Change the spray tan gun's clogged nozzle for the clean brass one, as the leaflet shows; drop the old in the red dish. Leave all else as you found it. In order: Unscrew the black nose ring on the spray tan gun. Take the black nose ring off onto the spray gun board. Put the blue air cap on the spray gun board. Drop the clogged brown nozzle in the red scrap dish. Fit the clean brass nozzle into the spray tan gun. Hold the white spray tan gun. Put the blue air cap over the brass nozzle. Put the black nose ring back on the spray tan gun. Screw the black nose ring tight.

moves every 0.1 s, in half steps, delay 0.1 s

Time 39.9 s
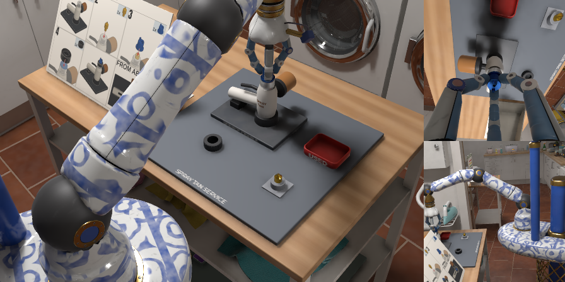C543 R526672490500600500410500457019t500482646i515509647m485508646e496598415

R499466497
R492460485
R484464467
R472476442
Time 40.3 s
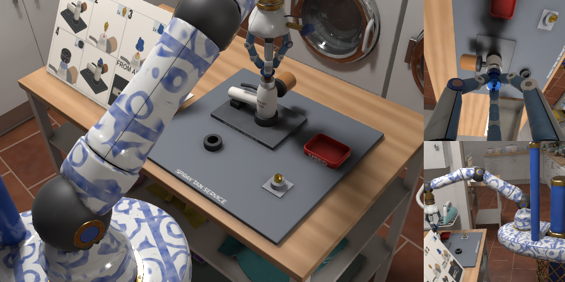C543 R525667489500600500410500456019t500482646i515509647m485508646e495595414

R462490421500502500500
R455508409
R453524405499504502500
R455550413
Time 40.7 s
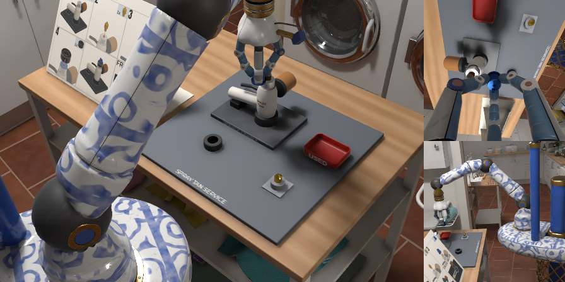C543 R518665474501600501410501457019t500482646i515508647m485508646e490582400

R464572427497502501500
R473590448497502501500
R484600467499504502500
R490598481
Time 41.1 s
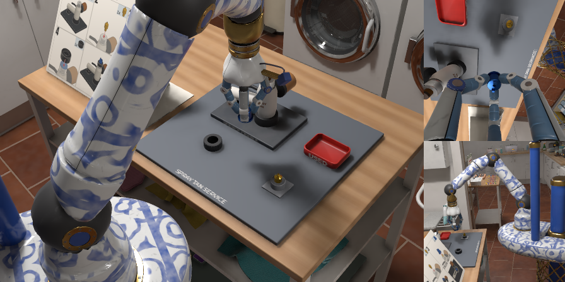C543 R511679459501600500409500459019t500482646i515508647m485508646e487576392

R495588488
R497570494
R496552495
R497528496
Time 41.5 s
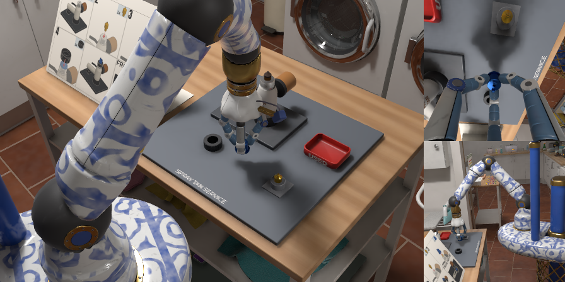C543 R509698456499600500408499460019t500482646i515508647m485508646e493582397

hold
hold
hold
hold
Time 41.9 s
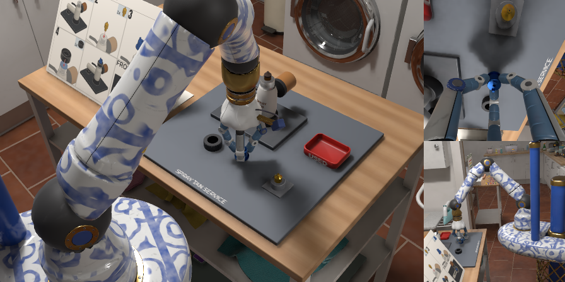C543 R509701456500600500408500460019t500482646i515508647m485508646e494584398

R500512500
R500524500
R500528500m511495495
R500522500t500506498i491495496m508496497
R500514500t500502499i497498499m503499499
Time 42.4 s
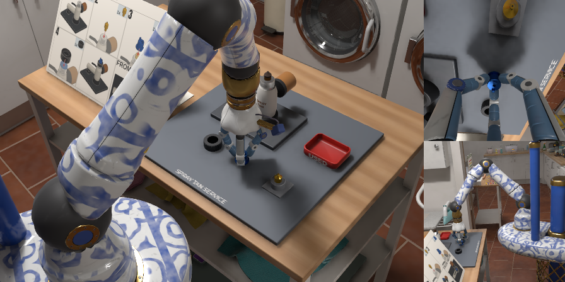C543 R509706456500600500408500460019t500482646i515508647m485508646e495586400

Rt500499500i501500500m499500500
Rt500498500i501501500
Rt500498500i502501500m498501500
Rt500498500i502501500
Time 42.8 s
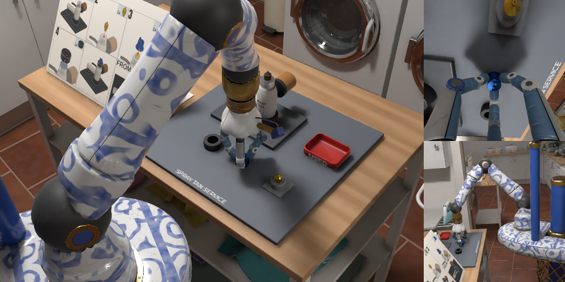C543 R509707456500600500408500460023t500480646i517509647m483509647e496586400

Rt500495500i506503500m494504500
Rt500495501i506504500m494504500
Rt500495501
Rt500497500
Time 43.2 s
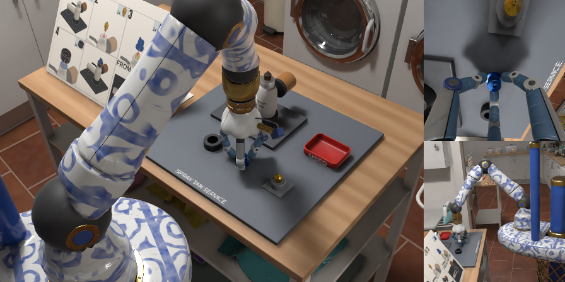C543 R509707456500600500408500460032t500476646i521512647m479512647e496586400

hold
hold
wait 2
R502484501
R501466503
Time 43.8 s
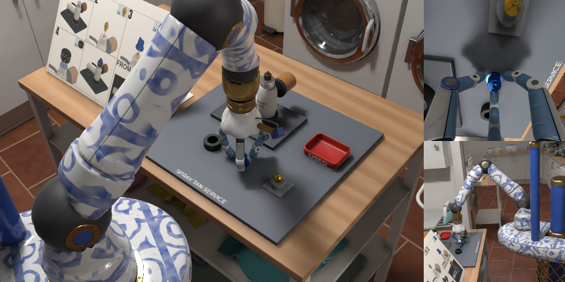C543 R509707456500600500408500460038t500473646i524514647m477513647e496586400

R503446504
R503430506t500502500i497498500m503498500
R505414512i496498499m504498499
R508402515500498500500t500505498i492495497m508496497
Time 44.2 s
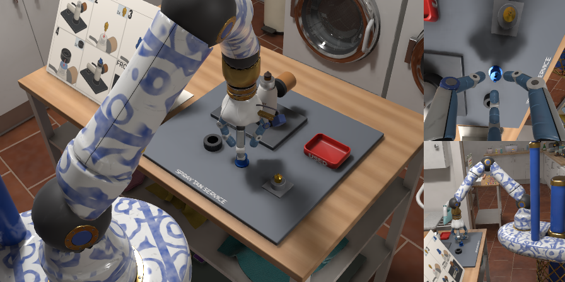C543 R509697457500600500408500460038t500473646i523513647m477513647e492582397

R512398524t500500501i499499500m501500500
R517400532t500503499i496498499m503498499
R523408546499498502500t500500501i502501501m497501501
R529420561500496500500m498501501
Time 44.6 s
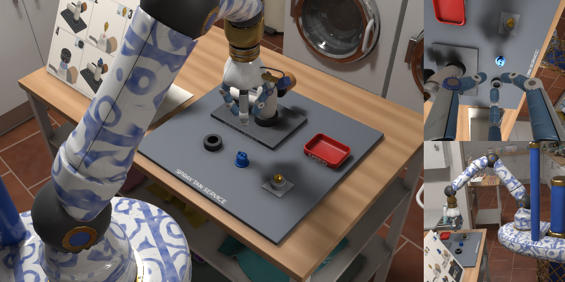C543 R512676461500600500409500460029t500476646i519511646m482511646e488577393

R539446577
R543472586500498500500
R543492586
R539504577500498500500
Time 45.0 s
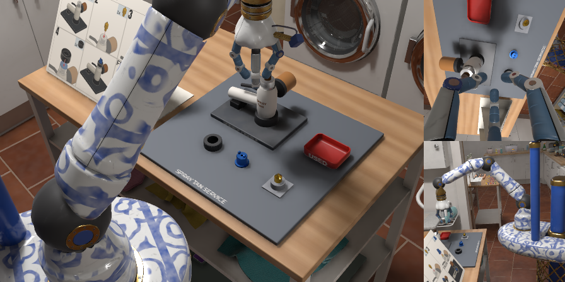C543 R519664476500600500409500458030t500476646i520511646m480512647e491583401

R529514561
R521520542
R511514522
hold
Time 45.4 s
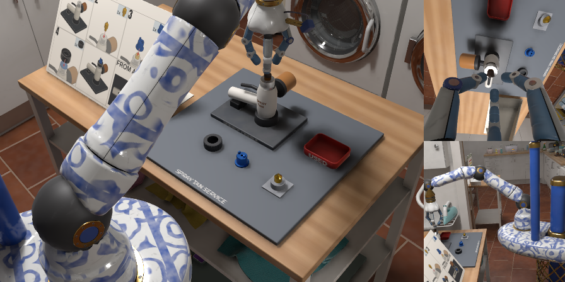C543 R525666489499600500410499457031t500476646i520511646m480512647e495595414

R502500501
hold
hold
hold
R500516500
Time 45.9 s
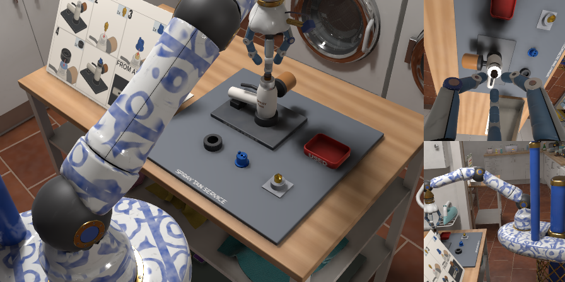C543 R526666490500600500410500457031t500476646i520511646m480512647e495596415

R500534500
R500540500
R500532500
R498518499
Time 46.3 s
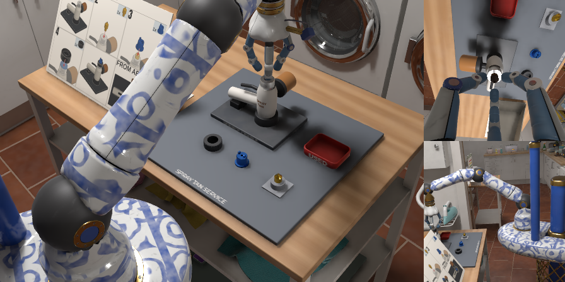C543 R526672490500600500410500457031t500476646i520511646m480512647e496598415

hold
R500500500
Rt500503500i498499500m503498500
Rt500505500i496498500m504497500
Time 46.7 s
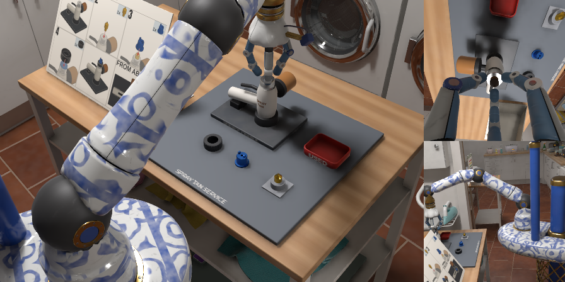C543 R526674490500600500410500457031t500476646i520511646m480512647e496598415

Rm505497500
Rt500505500i496498500m505497500
Rt500505500i496498500m505498500
Rt500505500i496498500m505497500
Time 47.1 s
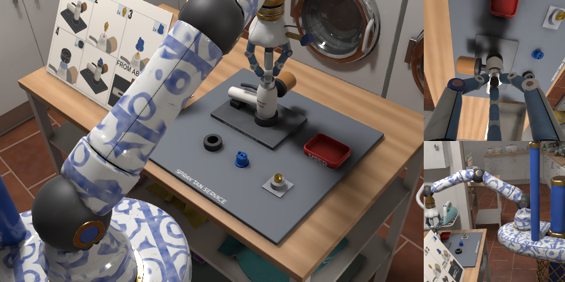C543 R526674490500600500410500457018t500483647i515509646m486508647e496598415

Rt500505500i496498500m505497500
Rt500501500i496498500m503498500
Rt500503498i496498498m504497497
Rt500506496i492495495m508495494
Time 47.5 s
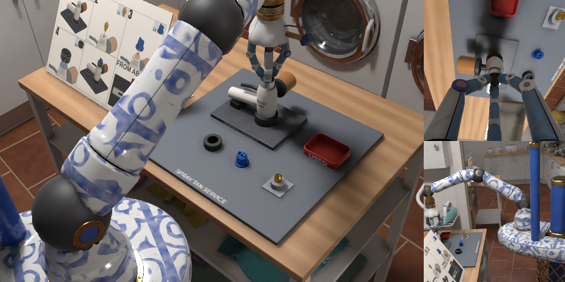C543 R526674490500600500410500457014t500485647i514508647m488507648e496598415

Rt500509495i489494493m512494492
Ri490494494m511494494
hold
hold
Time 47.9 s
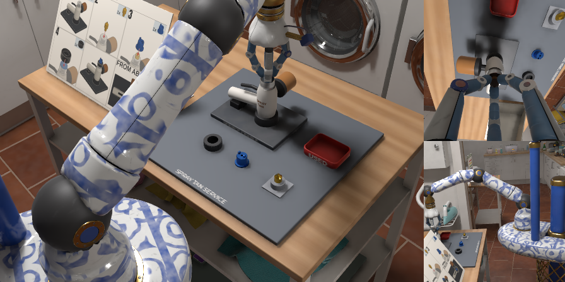C543 R526674490500600500410500457012t500486646i513507646m488506646e496598415

R500484500
R502470496
R513466484501500498500
R528472468502500496500
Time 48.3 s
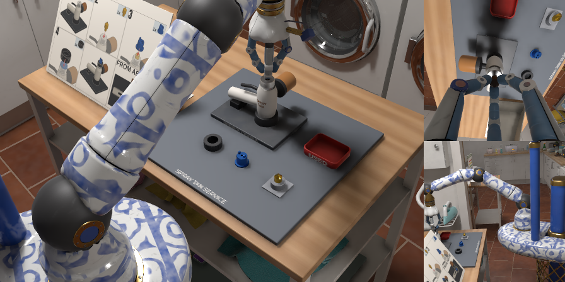C543 R526670489500600500410500457012t500486646i513507646m488506646e496597415

R544484451508500493500
R556494437513500489500
R563504427517502484500
R565512424519502481500
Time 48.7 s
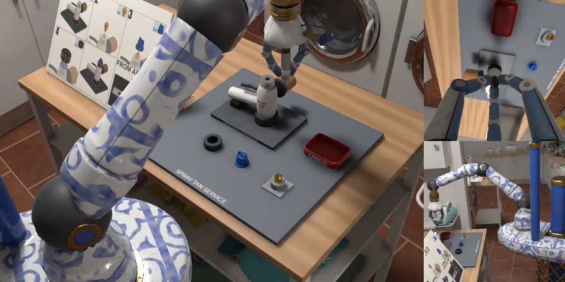C543 R536668479506600507410509457012t500486646i513507646m488506646e497591405

R562526424519502476500
R557540431520502474500
R549560442518502475500
R541574452517502477500
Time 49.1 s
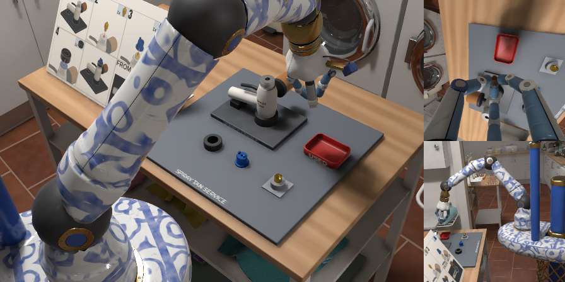C543 R550676463525594522413532462012t500486646i513507646m488506646e496581388

R527578467513502480500
R514572478510502485500
R506560489507502490500
R503546495505502494500
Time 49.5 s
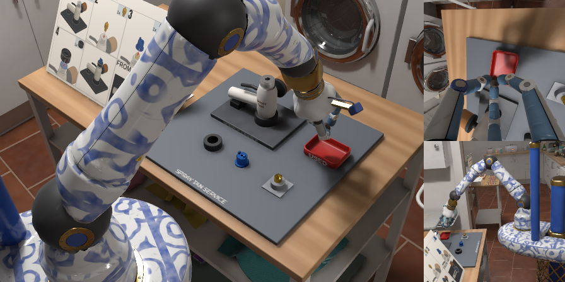C543 R555690458534590528417543466012t500486646i513507646m488506646e496582389

R501526498502500496500i491493495m511495495
hold
hold
hold
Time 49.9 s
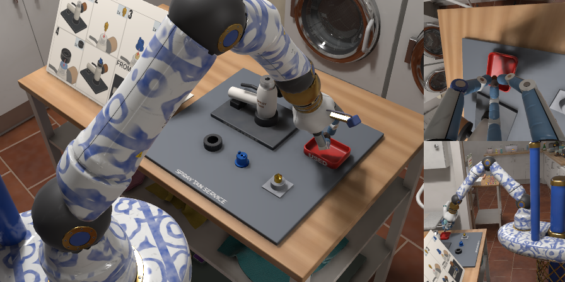C543 R555694458536588529417545467012t500486646i513507646m489507646e496583393

hold
R504516505501500498500
R511534508503500495500
R511540510
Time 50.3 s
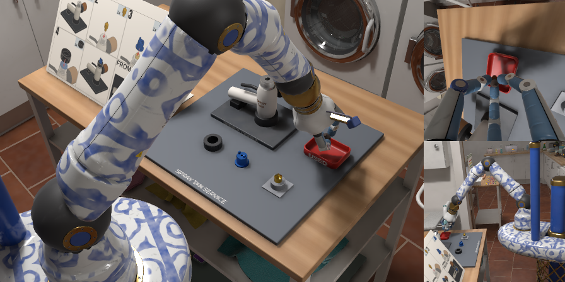C543 R556697458537588530418546467012t500486646i513507646m489507646e496584394

R508534506504500497500t500506498i492495496m507496496
R504520500t500502499i497498499m503499499
Rt500499500i501500500m499500500
Rt500499500i501501500m499501500
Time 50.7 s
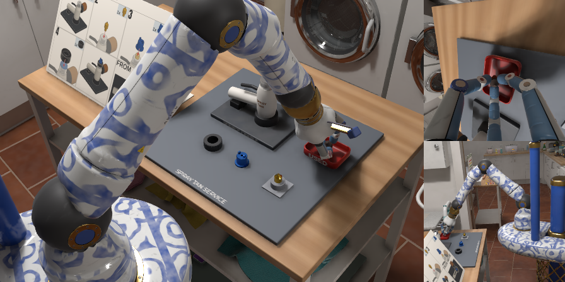C543 R557703459539587531418548468013t500485646i513507647m488507647e496587400

Rt500498500i502501500m498501500
Rt500498500
Rt500495500i504503500m494503500
hold
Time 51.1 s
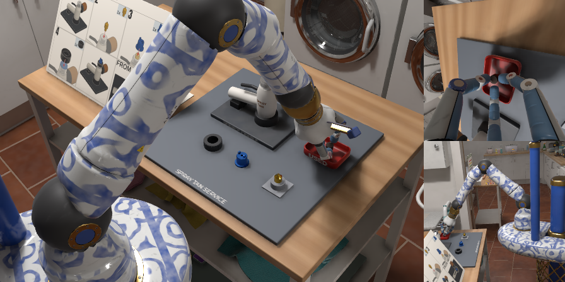C543 R557702459539587532419548468018t500483646i515508647m486508647e496587401

Rm495503500
Rt500498500
hold
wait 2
R496482498
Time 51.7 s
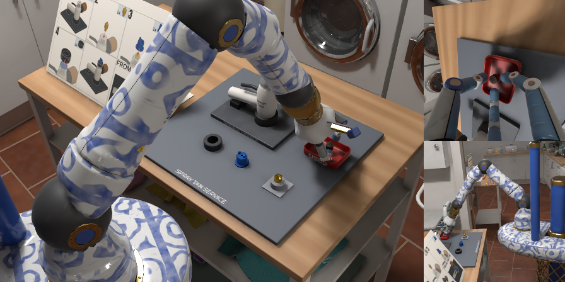C543 R557702459539587531419548468028t500478647i519511647m481511647e496587401

R490464493498502504500
R478456482494506511500
R465460472491510518500t500499500i502501500m499501500
R456472468488510523500
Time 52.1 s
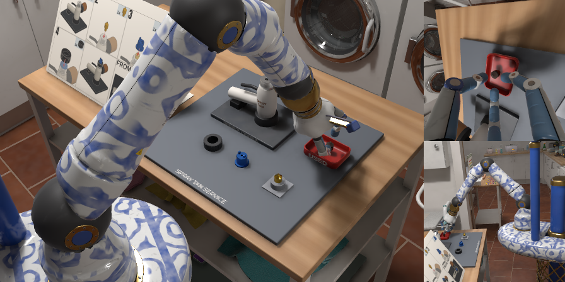C543 R555697458537588529417545469028t500478647i519511647m481511647e496584395

R452486466486512527500t500499500
R455496465486512527500t500499500
R454502467484514526500
R452504466484514526500
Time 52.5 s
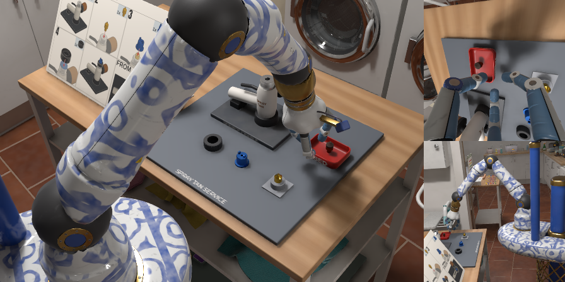C543 R544693450522596517407526473031t500477647i521512647m480512647e496581386

R453504464483514527500
R453506461482512525500
R452506463484512521500
R456506468489510517500
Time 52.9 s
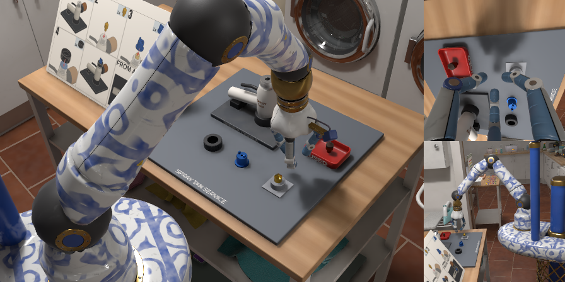C543 R535694443508599506403509480031t500476647i521512647m480512647e497581385

R467504473492506511500
R481504485
hold
R498500499
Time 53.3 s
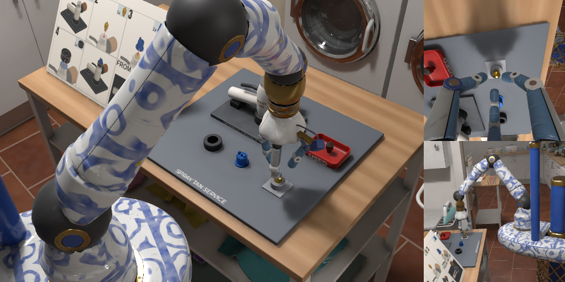C543 R528695437500600500401500484031t500476647i521512647m480512647e496580384

hold
hold
hold
R498516499
R496532495
